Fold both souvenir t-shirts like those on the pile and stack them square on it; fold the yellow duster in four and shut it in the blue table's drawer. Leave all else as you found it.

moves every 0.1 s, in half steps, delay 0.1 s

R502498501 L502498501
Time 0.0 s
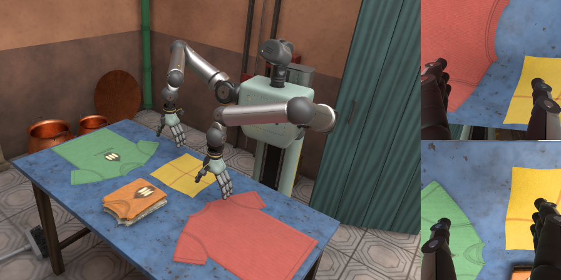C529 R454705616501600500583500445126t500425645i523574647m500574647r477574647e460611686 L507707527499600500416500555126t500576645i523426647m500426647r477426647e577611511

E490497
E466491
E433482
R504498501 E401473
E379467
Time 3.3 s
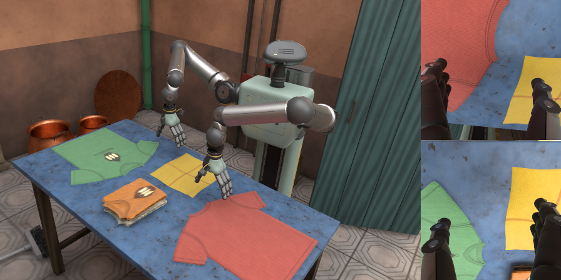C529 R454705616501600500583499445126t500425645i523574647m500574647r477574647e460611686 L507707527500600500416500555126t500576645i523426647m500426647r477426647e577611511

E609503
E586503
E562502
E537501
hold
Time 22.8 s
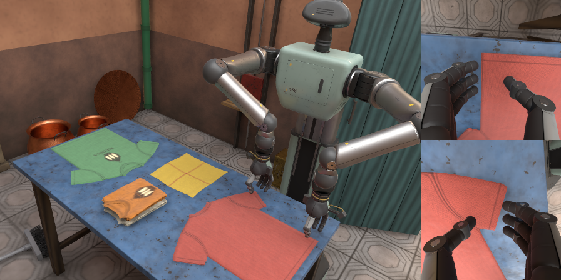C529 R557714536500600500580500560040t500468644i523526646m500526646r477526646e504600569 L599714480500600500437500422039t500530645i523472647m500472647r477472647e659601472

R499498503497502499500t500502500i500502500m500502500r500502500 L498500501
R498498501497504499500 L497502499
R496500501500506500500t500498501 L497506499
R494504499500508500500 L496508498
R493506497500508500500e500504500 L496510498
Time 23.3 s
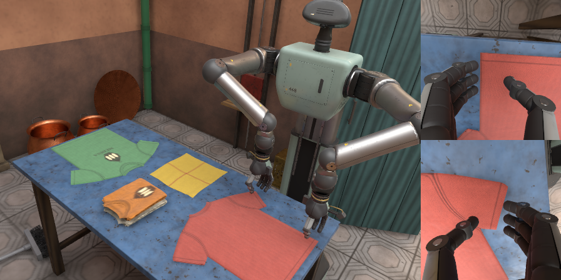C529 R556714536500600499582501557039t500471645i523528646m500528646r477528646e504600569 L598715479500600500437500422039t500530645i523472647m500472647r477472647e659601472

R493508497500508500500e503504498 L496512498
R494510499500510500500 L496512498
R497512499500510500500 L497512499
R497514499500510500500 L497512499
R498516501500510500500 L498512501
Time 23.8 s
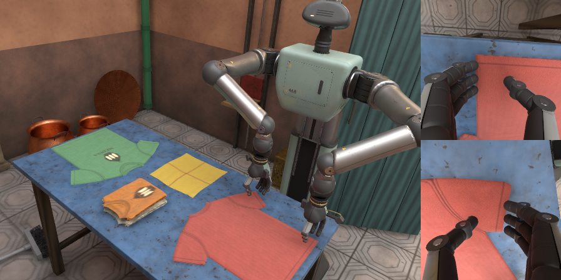C529 R555717535500600500587501550041t500470645i523528646m500528646r477528646e504602569 L597719478500600500437500422039t500530645i523472647m500472647r477472647e657604472

R498516501499508498500 L499512503
R498514501499504498500 L501512502e488506500
R499514503500502500500 L501510502
R499516503 L499508503
R499512503 L501506504e503514501
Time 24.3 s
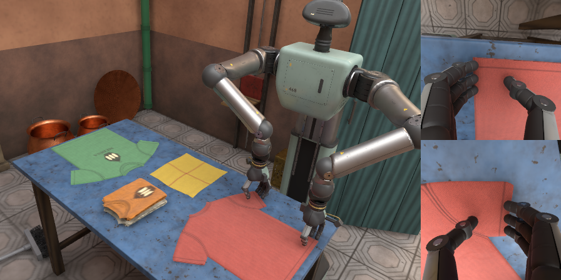C529 R554722535500600500589500545041t500470645i523528646m500528646r477528646e504605569 L597722478500600499437500422039t500530645i523472647m500472647r477472647e656605472

R499504503
hold
L499498503500500500500
hold
hold
R500502500 L498502501
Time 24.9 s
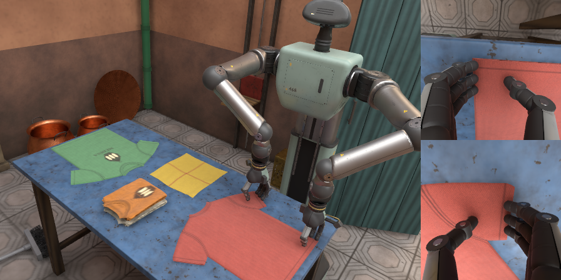C529 R554723535500600500589500545041t500470645i523528646m500528646r477528646e504606569 L597724478500600500437500422040t500530645i523472647m500472647r477472647e656607472

R501504502 L499504503
R499502503 L499502503
hold
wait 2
R499500503t500504500i500497500m500497500r500497500 Lt500497500i500504500m500503500r500503500
R499502503t500505500i500495500m500495500r500495500 Lt500496500i500505500m500505500r500505500
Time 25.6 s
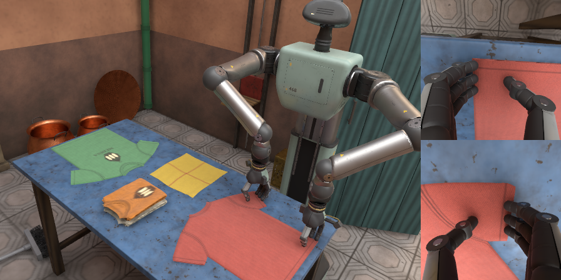C529 R554724535500600500589500545041t500470645i523528646m500528646r477528646e504607569 L597724478500600500437500422039t500529645i523472647m500472647r477472647e656607472

Rt500505500 Lt500496500i500505500
R501500502t500505500i500496500m500496500r500496500 Lt500496500i500505500m500505500r500505500
Rt500505500i500496500m500496500r500496500 L502502503t500496500i500505500m500505500r500505500
Rt500505500i500496500m500496500r500496500 Lt500496500i500505500m500505500r500505500
Rt500505500i500496500m500496500r500496500 Lt500496500i500505500m500505500r500505500
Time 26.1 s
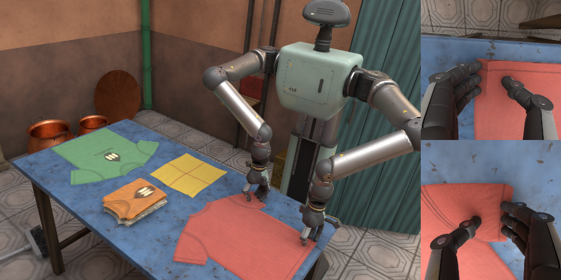C529 R554725535500600500589500545029t500477645i523522646m500522646r477522646e504607569 L597724478500600499437499422029t500525645i523479647m500479647r477479647e656607472

Rt500505500i500496500m500496500r500496500 Lt500496500i500505500m500505500r500505500
Rt500505500i500496500m500496500r500496500 Lt500496500i500505500m500505500r500505500
Rt500505500i500496500m500496500r500496500 Lt500496500i500505500m500505500r500505500
Rt500505500i500496500m500496500r500496500 Lt500496500i500505500m500505500r500505500
Rt500505500i500496500m500496500r500496500 Lt500496500i500505500m500505500r500505500
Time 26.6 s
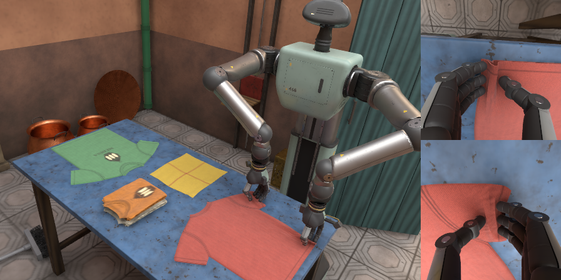C529 R554725535500600500589500545016t500483645i523517646m500517646r477517646e504607569 L597724478500600499437499422018t500521645i523486647m500486647r477486647e656607472

Rt500505500i500495500m500496500r500496500 Lt500496500i500505500m500505500r500505500
Rt500505500i500495500m500496500r500495500 Lt500496500i500505500m500505500r500505500
Rt500505500i500495500m500495500r500495500 Lt500496500i500505500m500505500r500505500
Rt500506500i500495500r500495500 Lt500496500i500505500m500505500r500505500
Rt500506500i500495500m500495500r500495500 Lt500496500i500505500m500506500r500505500
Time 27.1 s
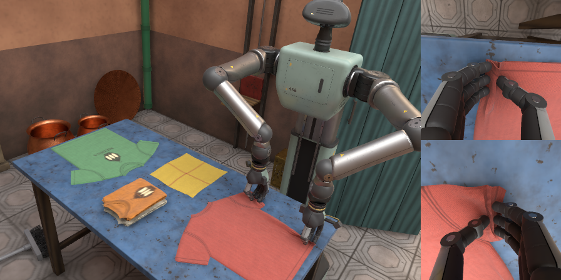C529 R554725535500600500589500545004t500490645i523510647m500511646r477511647e504607569 L597724478500600499437499422007t500517645i523493647m500492647r477493647e656607472

Rt500506500i500495500m500495500r500495500 Lt500496501i500505500m500506500r500505500
Rt500506499i500495500m500494500r500495500 Lt500496500i500505500r500505500
Rt500502499i500495500m500493499r500495500 Lt500499500i500501500m500503499r500501500
Rt500504499i500497500m500496499r500497500 Lt500488495i500506497m500509496r500506497
Rt500514493i500495497m500491496r500495497 Lt500479489i500511494m500514493r500511494
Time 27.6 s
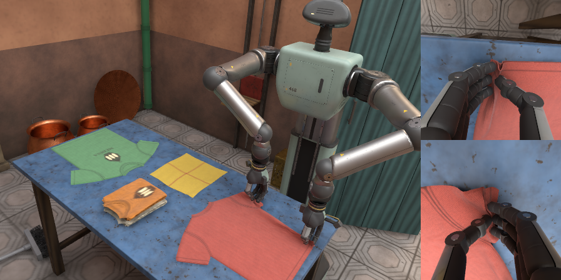C529 R555724535500600500589500545000t500492647i523504647m500509648r477504647e504607569 L597723478500600500437499422002t500515646i523499647m500495648r477498647e656607472

Rt500524488i500491495m500486494r500490495 Lt500473485i500513493m500518491r500514493
Rt500529482i500488493m500482491r500487493 Lr500510495
Rr500490495
Rt500520487i500495498 Li500502499
Rt500517488 Lt500476487
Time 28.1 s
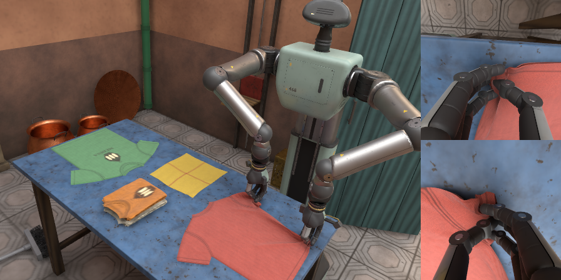C529 R554724535500600500589500545000t500504641i523493641m500512649r477494642e504607569 L597724478500600500437500422000t500512644i523511640m500494648r477508642e656607472

hold
Rt500516489m500477490
Lr500502499
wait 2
R501498504i500499500m500476490 L503500505
R502492506 L504496507
R504486507 L505490508
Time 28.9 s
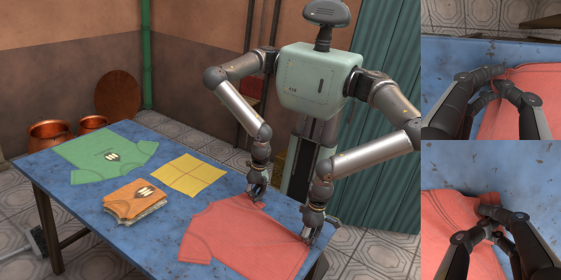C529 R554724535500600500589500545000t500505641i523491641m500514649r477491640e504607569 L597724478500600500437500422000t500511644i523511640m500493648r477510641e656607472

R505484508t500517489 L507484510
R508484512 L508482512m500522490
R509484513 L509482513
R510486515t500516488 L510484515i500501500
R511488517 L510488515r500502499
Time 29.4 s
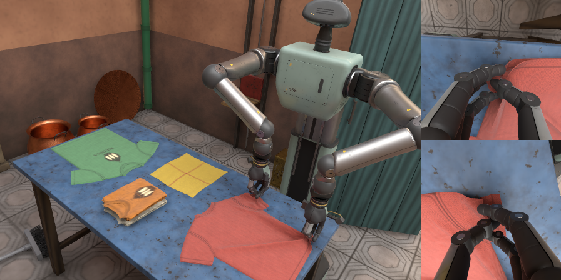C529 R556721537500600500589500545000t500506642i523490641m500515650r477491640e504605569 L599720480500600500437500422000t500507643i523512640m500491650r477511641e659605472

R511490517t500489503i500514506m500489497r500513506 L511490517
R512492518t500488503m500490497 L514490517
R512492518 L514490517
R512494518t500495501 L512492518
R511496517 L511496517
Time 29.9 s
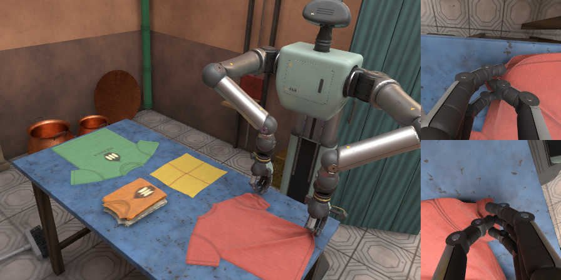C529 R559718541500600500589500545000t500496644i523502646m500510649r477502646e504604569 L602718484500600500437500422000t500504641i523512640m500490650r477512641e662604472

R510498515t500500499m500495498 L510498515
R507500510t500502499i500499500m500495498r500499500 L508498512
R502500506t500503499m500495498
Ri500499499 L499498503
R499498503
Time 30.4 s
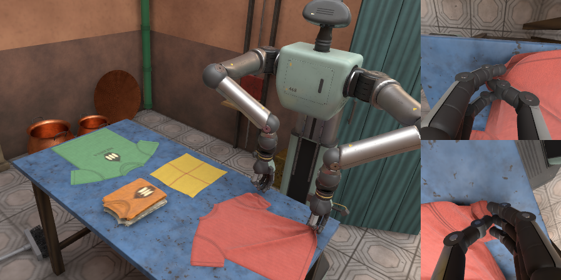C529 R561718544500600500589500545000t500495644i523503646m500508648r477503646e504604569 L604717487500600500437500422000t500504641i523512640m500490650r477512641e664604472

hold
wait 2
L498498504
Rt500501499
L499498503
hold
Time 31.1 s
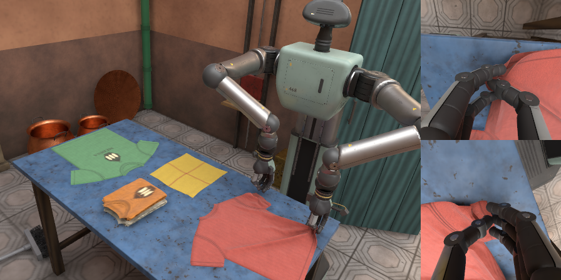C529 R561718544500600500589500545000t500494644i523502646m500508648r477502646e504604569 L604717487500600500437500422000t500504641i523512640m500490650r477512640e664604472

Rt500502499
hold
Rt500501499m500496498
R498500497500498500500t500494500i500507501m500502499r500507500
R497500488500496500500t500484501i500517501m500511499r500516501
R496500483500494500500t500480501i500522501m500517499r500517500
R495498484501492497500t500482501m500516500r500517501
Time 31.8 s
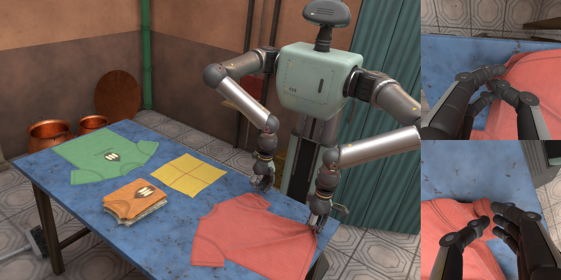C529 R561718541500600500589500547010t500486644i523512646m500514647r477512646e504604569 L604717487500600500437500422000t500504641i523512640m500490650r477512640e664604472

R493500483501490497500i500510500
R493502483499490498500r500507500
R495504484500490500500
R496504486502490499500t500499500m500500499
R496504491501488497500e506496494
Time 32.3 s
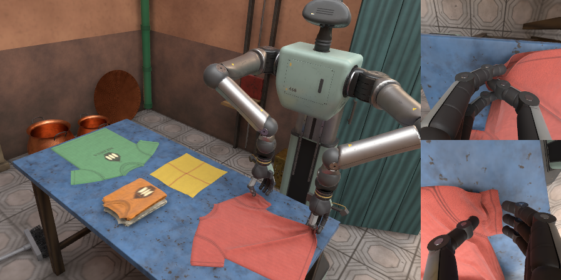C529 R559719536501600501584498554037t500472645i523526647m500526647r477526647e505604568 L604717487500600500437500422000t500504641i523512640m500490650r477512640e664604472

R498504497501490497500t500501500
R500506500
R501508502500498500500
R499512503
R499512503
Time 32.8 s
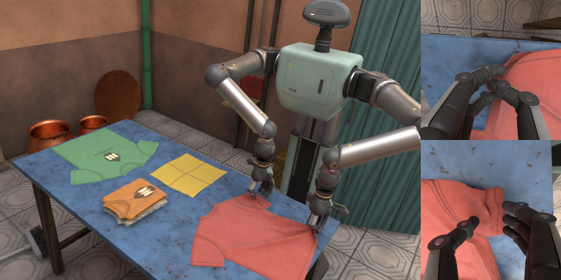C529 R559721535503600502580497559036t500472645i523526647m500526646r477526647e506604567 L604717487500600500438500422000t500504641i523512640m500490650r477512640e664605472

R499512503
R499512503
R499512503
R499510503
hold
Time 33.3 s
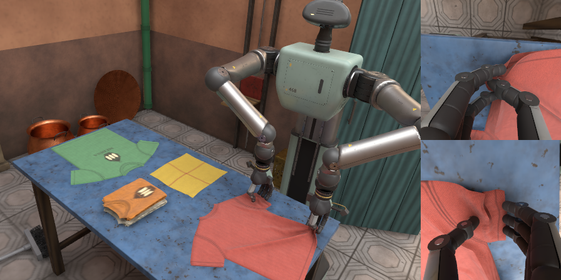C529 R559725535502600502580497559036t500472645i523526647m500526646r477526647e507607567 L604717487500600500437500422000t500504641i523512640m500490650r477512640e664605472

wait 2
Rt500502500i500498500m500499500r500498500
Rt500505500i500495500m500496500r500495500
hold
Rt500505500i500495500m500496500r500495500
Rt500505500i500495500m500496500r500495500
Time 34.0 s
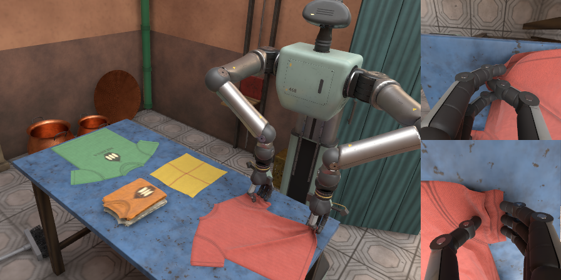C529 R559725535502600502580497559029t500476645i523522647m500523646r477522647e507607567 L604717487500600500437500422000t500504641i523512640m500490650r477512640e664605472

Rt500505500i500495500m500496500r500495500
Rt500505500i500495500m500496500r500495500
Rt500505500i500495500m500496500r500495500
Rt500505500i500495500m500496500r500495500
Rt500505500i500495500m500496500r500495500
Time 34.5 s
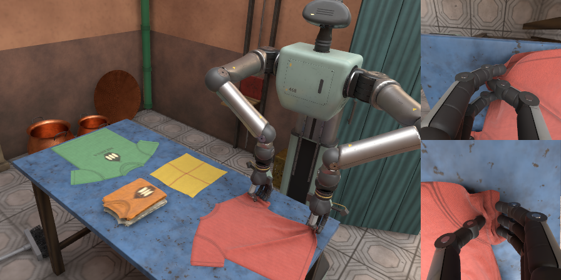C529 R559725535502600502580497559017t500483645i523515647m500517646r477515647e507607567 L604717487500600500437500422000t500504641i523512640m500490650r477512640e664605472

Rt500505500i500495500m500496500r500495500
Rt500505500i500495500m500496500r500495500
Rt500505500i500495500m500496500r500495500
Rt500505500i500495500m500496500r500495500
Rt500505500i500494500m500495500r500494500
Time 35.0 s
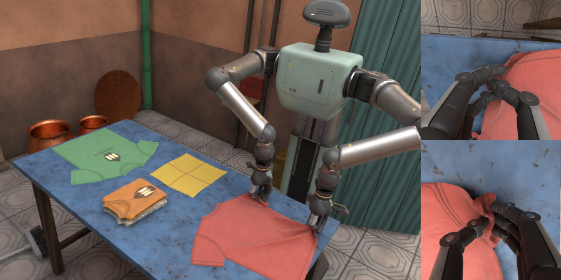C529 R559725535502600502580497559006t500489645i523508647m500512646r477508647e507607567 L604717487500600500437500422000t500503641i523512640m500490650r477512640e664605472

Rt500506500i500494500m500495500r500494500
Rt500506500i500494500m500495500r500494500
Rt500501499m500493499r500495499
Ri500497499m500492499
Rt500510496i500495498m500494498r500495498
Rt500520490i500491495m500490495r500491495
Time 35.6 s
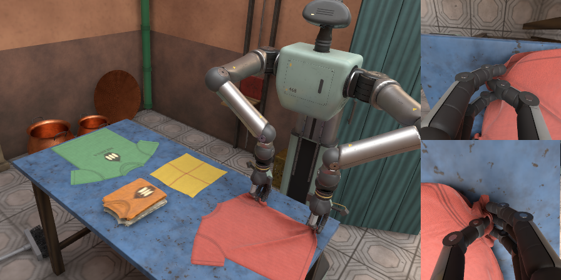C529 R559725535502600502580497559002t500489646i523502647m500509648r477502647e507607567 L604717487500600500437500422000t500503641i523512640m500490650r477512640e664605472

Rt500529484i500487493m500486492r500487493
Rt500529483i500488493m500483492r500487493
Rt500526484i500491495r500491495
hold
Ri500498499
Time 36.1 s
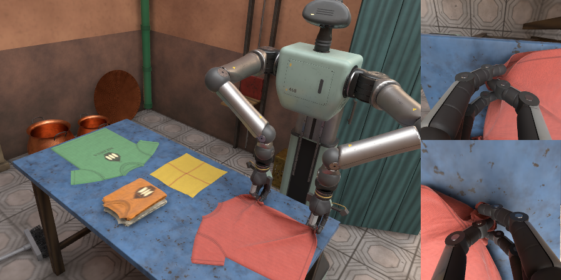C529 R559725535503600502580497559000t500496644i523490641m500514648r477492643e507607567 L604717487500600500437500422000t500503641i523512640m500490650r477512640e664605472

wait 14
R501496504
R501492504
R500490507498500501500t500522486 L501498504
R498488508 L499498506
R499486510498500504500 L499498506
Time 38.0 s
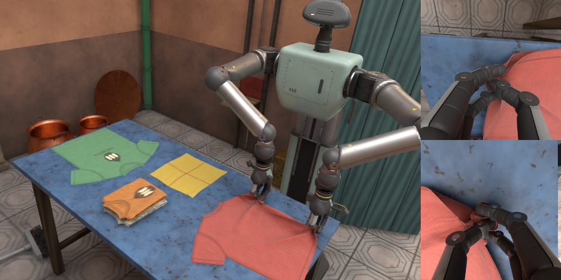C529 R559723536502600501580497559000t500498643i523488640m500515649r477492642e506606567 L604717487500600500437500422000t500503641i523512640m500490650r477512640e664605472

R502484513 L497498507
R500486514 L498500508
R498490516498502501500 L498500508
R500492519 L497500509e492498498
R500492522498500501500 L496498512e486498500
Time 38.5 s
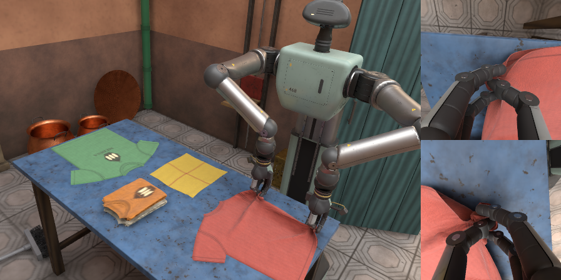C529 R559720538500600500581500559000t500498643i523488640m500515649r477492642e505604568 L604718488500600500437500422000t500503641i523512640m500490650r477512640e663605472

R499494524 L496498512e492498498
R499494527 L494500513
R500496529 L494502516
R498498530 L494502516
R498498530 L495500515
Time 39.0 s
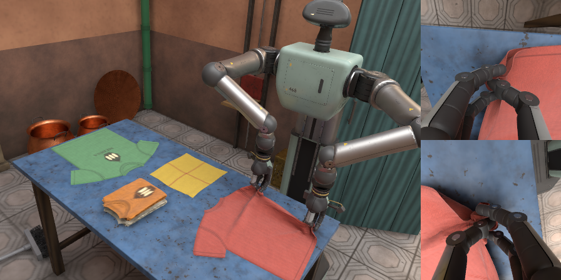C529 R559719544500600499581501559000t500498643i523488640m500515649r477492642e503603570 L602718491500600500437500422000t500503641i523512640m500490650r477512641e660605472

R499498527 L495500515
R500498526 L496500512
R500498522 L498500511
L498498508
hold
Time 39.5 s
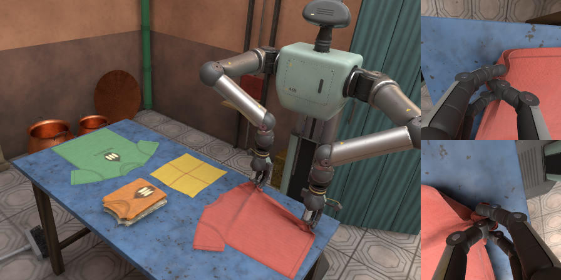C529 R559718551500600499581501559000t500498643i523488640m500515649r477492642e501603572 L601718494500600500437500422000t500503641i523512640m500490650r477511641e658606472

hold
hold
L501502502500498500500
L503506501500496500500
L503508501500494500500
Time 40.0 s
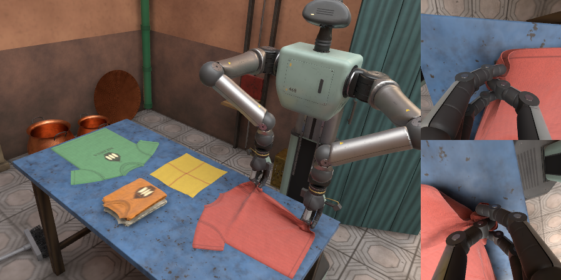C529 R559718551500600499581501559000t500498643i523488640m500515649r477492642e501603572 L601719495500600500438500422000t500503641i523512640m500490650r477511641e658606472

L503510501500492500500
L503510501500492500500
L503508501500492500500
L503508501
L501506502500496500500
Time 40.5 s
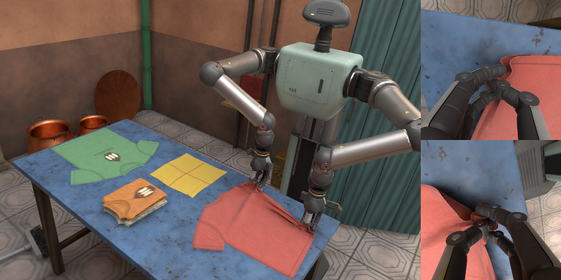C529 R559718551500600499581501559000t500498643i523488640m500515649r477492642e501603572 L601722494500600500443500418000t500503641i523512640m500490650r477511641e658608472

L501504502
hold
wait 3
L502500503t500486492i500498501m500523489r500499500
L503502505t500500498i500484505m500509494r500486504
L504504507t500519503i500466507m500488498r500471506
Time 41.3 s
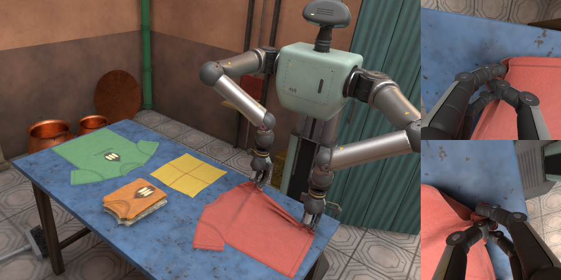C529 R559718551500600499581500559000t500498643i523488640m500515649r477492642e501603572 L602723494500600501444500417000t500503641i523511641m500489650r477510641e658609472

L504502507t500527504i500463505m500478498r500462505
L503500508t500530504m500479497r500468501
R499498503500500500500 L503500508t500522502i500484500m500487498r500481500
L504500509t500516501i500492500m500496499r500493500
L504500509t500511500
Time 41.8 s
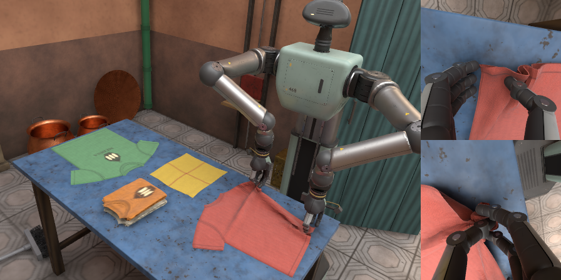C529 R559718551500600499581500559000t500499643i523488640m500516649r477490641e501603572 L603724496500600500444500417045t500532645i523472647m500469646r477469646e659609472

L504500509
L505498508t500504500
L505498508t500501500
L504500509t500499500
L505500511t500497500
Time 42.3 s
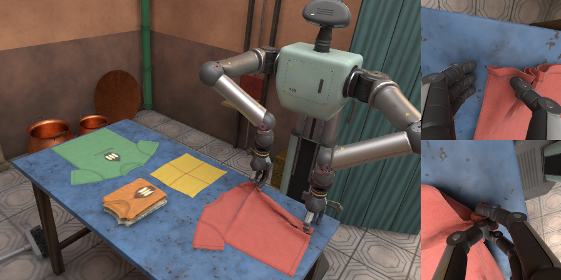C529 R559718551500600499581500559000t500499643i523488640m500516649r477490641e501603572 L604724498500600501444500417053t500540645i523470647m500469647r477468647e659610472

Rr500498499 L505498511t500496500
L507498510t500495500
L507498510t500495500
L505498511t500496500
L505498511t500497500
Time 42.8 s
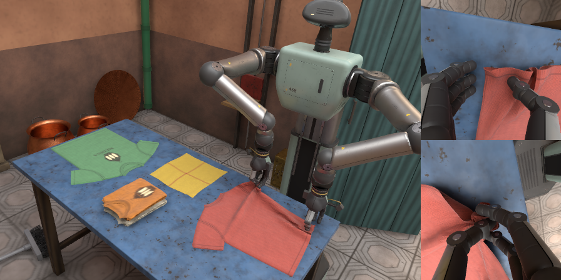C529 R559718551500600499581500559000t500500643i523488640m500516649r477489641e501603572 L605724500500600501444500417048t500535645i523469647m500469647r477468647e660610472

L508496512
L509496511
L509494511e500494500
L509490511
Rm500476490 L505488508
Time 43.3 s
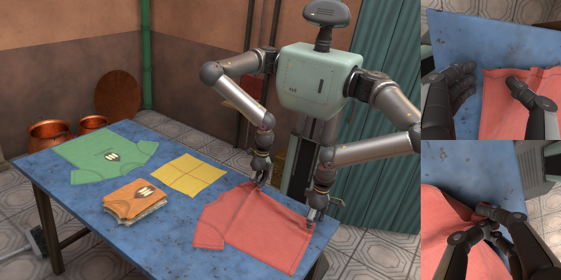C529 R559718551500600499581500559000t500501642i523488640m500517650r477489641e501603572 L608723502500600501444500417046t500533645i523469647m500469647r477468647e661610473

L507488507
L506484506
Rt500517489 L504482507
L504482507
L503482505
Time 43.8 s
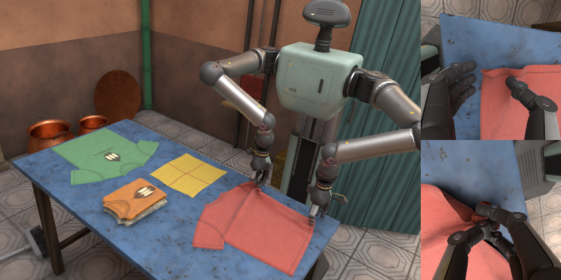C529 R559718551500600499581500559000t500502641i523488640m500517650r477489641e501603572 L609719504500600501444500417046t500533645i523469647m500469647r477468647e663608473

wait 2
L499498503
hold
Lt500498500i500502500m500502500r500502500
L496498505t500495500i500505500m500505500r500506500
L493500507t500492500i500509500m500508500r500509500
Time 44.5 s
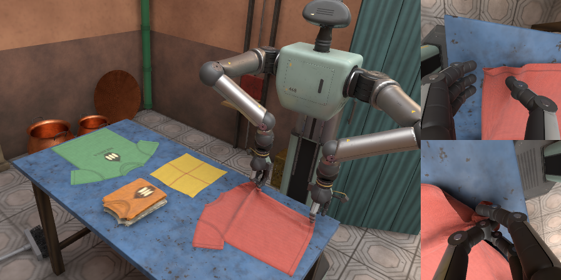C529 R559718551500600499581500559000t500503641i523488640m500518650r477489641e501603572 L609718504500600501444500417044t500532645i523470647m500470647r477469647e664607473

L491502508t500489500i500510500m500510500r500511500
L492502510t500497500i500501500m500501500r500501500
L492502510502500499500t500492498i500504499m500504499r500504499
L492504510t500499500i500502500m500501500r500502500
L494506509501500497500t500496500i500505500m500504500r500505500
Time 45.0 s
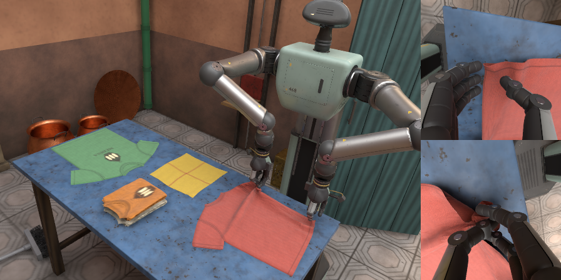C529 R559718551500600499581500559000t500503641i523488640m500518650r477489641e501603572 L607718506500600501444501417027t500522644i523479646m500478646r477478646e661608472

L496506508t500497500m500504500r500504500
L494508506502500499500i500502500m500502500r500502500
L496508505t500487496i500506498m500506498r500507498
L499508503502500499500t500499500i500501500m500502500r500501500
L501510502t500496498i500503499m500503499r500503499
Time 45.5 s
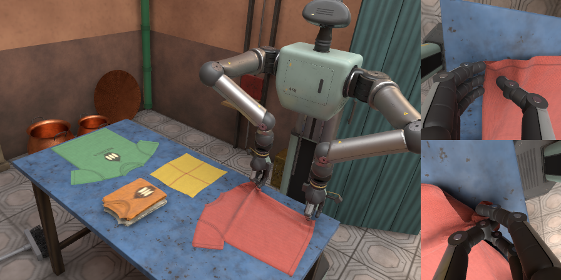C529 R559718551500600499581500559000t500503641i523488640m500518650r477489641e501603572 L606721507502600503444503417014t500515643i523485646m500483645r477485646e657609472

L501510502t500504502i500498501m500499501r500498501
L499510503
L499510503
L499506503t500502501
L499502503
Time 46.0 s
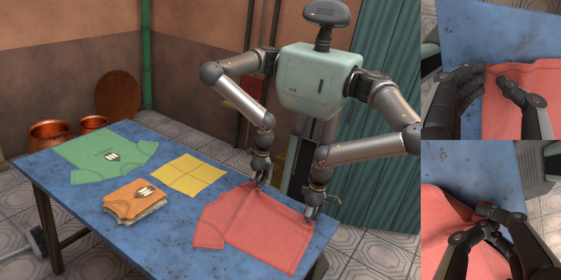C529 R559718551500600499581500559000t500503641i523488640m500518650r477489641e501603572 L606724507502600503444504417016t500517644i523483646m500483646r477484647e657611472

Lt500502501
hold
Lt500503501
Lt500500501i500501500m500501500r500502500
L501502502t500497501i500505500m500504500r500505500
hold
Lt500496500i500505500m500504500r500505500
Lt500495500i500505500m500504500r500505500
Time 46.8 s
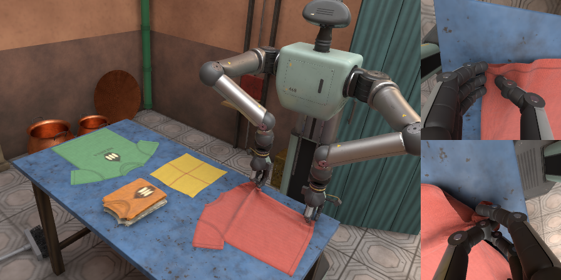C529 R559718551500600499581500559000t500503641i523488640m500518650r477489641e501603572 L606724507502600503444503417011t500515645i523487647m500486646r477488647e657611472

Li500505500m500504500r500505500
Lt500496500i500505500m500505500r500505500
Lt500496501i500505500m500505500r500505500
Li500505500m500505500r500506500
Lt500496501i500505500m500505500r500506500
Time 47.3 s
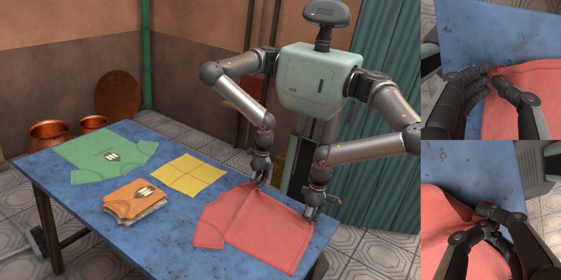C529 R559718551500600499581500559000t500503641i523488640m500518650r477489641e501603572 L606724507502600503444503417000t500509645i523494647m500491647r477494647e657611472

Lt500501500i500505500m500506500
Lm500507499
Lt500497499i500501499m500504498r500502499
Lt500488495i500505497m500507496r500506497
Lt500478490i500509495m500512494r500510495
Lt500474485i500512494m500517492r500513493
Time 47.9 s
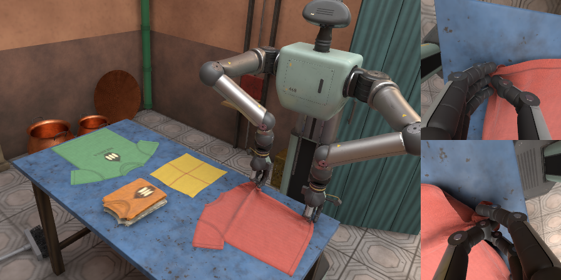C529 R559718551500600499581500559000t500503641i523488640m500518650r477489641e501603572 L606724507502600503444503417000t500508645i523500646m500492648r477500646e657611472

hold
hold
Lt500484490r500502499
Lt500485490
hold
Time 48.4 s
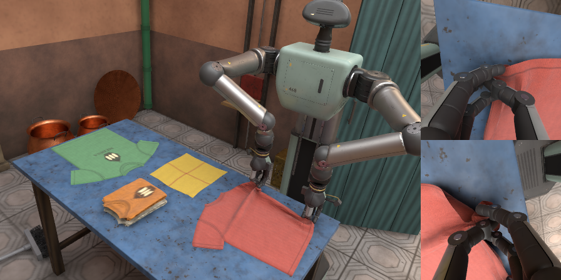C529 R559718551500600499581500559000t500503641i523488640m500518650r477489641e501603572 L606724507502600503444503417000t500498640i523511640m500490648r477513640e657611472

Lt500485490m500522490
Lt500483490i500501500m500523490
hold
hold
Lt500483489
Lm500524490
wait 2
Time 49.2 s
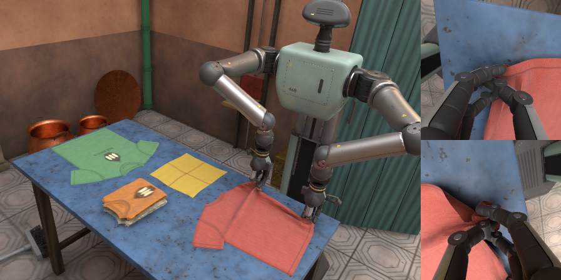C529 R559718551500600499581500559000t500503641i523488640m500518650r477489641e501603572 L606724507502600503444503417000t500497641i523512640m500488649r477513640e657611472

hold
R500496500 L502500503
R499490498 L504494502498500501500
R497486499 L503490501
R496486498 L502486499
